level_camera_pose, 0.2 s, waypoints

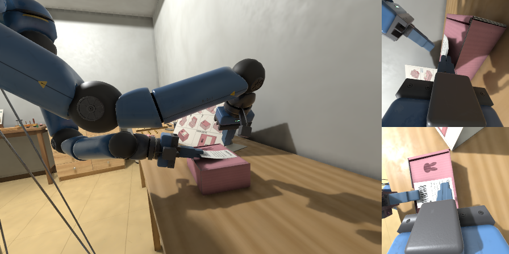R 104 144 531, -12 81 58, 98 0 21, 0. L 12 176 510, 95 24 21, -24 97 -5, 0. Base. Camera 264, -1 18 98, 100 7 0
R526536383488581558598500521000 L503544377595524521476597495000 B500500500

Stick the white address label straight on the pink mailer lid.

R526541383488581557598500520000
